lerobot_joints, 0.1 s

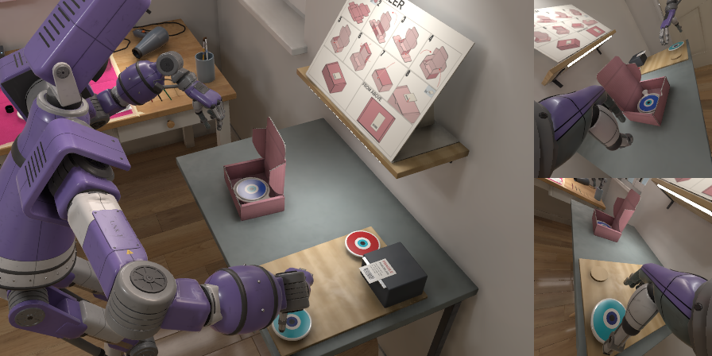R joints 72 91 -73 94 128 -44 -67, 399 -424 887, -2 3 -100, 68 73 1, 96, tips 15 -16 121, 21 106 124, 4 110 124, -13 110 120. L joints 38 39 -1 113 72 -79 -31, 473 206 951, 12 -17 -98, -58 79 -21, 14, tips 15 -26 124, 15 -67 125, 7 -43 75, -10 -40 66. Torso joints 450. Base. Camera 45 -1029 1891, 33 67 -66, 90 -44 0
{"right_j1.pos": 71.6, "right_j2.pos": 90.5, "right_j3.pos": -73.4, "right_j4.pos": 93.9, "right_j5.pos": 128.1, "right_j6.pos": -43.9, "right_j7.pos": -66.9, "right_grip.pos": 100, "right_thumb_x.pos": 14.9, "right_thumb_y.pos": -15.7, "right_thumb_z.pos": 121.2, "right_index_x.pos": 20.9, "right_index_y.pos": 106.4, "right_index_z.pos": 123.9, "right_middle_x.pos": 3.7, "right_middle_y.pos": 110.1, "right_middle_z.pos": 123.8, "right_ring_x.pos": -12.8, "right_ring_y.pos": 110.3, "right_ring_z.pos": 120.0, "left_j1.pos": 38.5, "left_j2.pos": 38.8, "left_j3.pos": -0.9, "left_j4.pos": 113.0, "left_j5.pos": 72.5, "left_j6.pos": -79.5, "left_j7.pos": -30.8, "left_grip.pos": 14, "left_thumb_x.pos": 15.0, "left_thumb_y.pos": -26.5, "left_thumb_z.pos": 124.2, "left_index_x.pos": 15.0, "left_index_y.pos": -67.2, "left_index_z.pos": 125.5, "left_middle_x.pos": 6.6, "left_middle_y.pos": -43.5, "left_middle_z.pos": 74.6, "left_ring_x.pos": -9.9, "left_ring_y.pos": -40.1, "left_ring_z.pos": 66.1, "t1.pos": 450.4, "forward.pos": 0.0, "left.pos": 0.0, "turn_left.pos": 0.0}

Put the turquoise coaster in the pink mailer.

{"right_j1.pos": 70.4, "right_j2.pos": 89.1, "right_j3.pos": -74.2, "right_j4.pos": 92.0, "right_j5.pos": 129.4, "right_j6.pos": -42.8, "right_j7.pos": -69.4, "right_grip.pos": 100, "right_thumb_x.pos": 14.8, "right_thumb_y.pos": -15.3, "right_thumb_z.pos": 121.4, "right_index_x.pos": 21.2, "right_index_y.pos": 110.6, "right_index_z.pos": 121.9, "right_middle_x.pos": 3.7, "right_middle_y.pos": 110.3, "right_middle_z.pos": 123.7, "right_ring_x.pos": -12.8, "right_ring_y.pos": 110.5, "right_ring_z.pos": 119.9, "left_j1.pos": 38.6, "left_j2.pos": 38.7, "left_j3.pos": -1.0, "left_j4.pos": 112.9, "left_j5.pos": 72.4, "left_j6.pos": -79.5, "left_j7.pos": -30.7, "left_grip.pos": 14, "left_thumb_x.pos": 14.9, "left_thumb_y.pos": -26.4, "left_thumb_z.pos": 124.2, "left_index_x.pos": 14.8, "left_index_y.pos": -67.2, "left_index_z.pos": 125.1, "left_middle_x.pos": 6.5, "left_middle_y.pos": -43.3, "left_middle_z.pos": 73.7, "left_ring_x.pos": -9.9, "left_ring_y.pos": -40.1, "left_ring_z.pos": 66.2, "t1.pos": 450.4, "forward.pos": 0.0, "left.pos": -0.1, "turn_left.pos": 0.0}
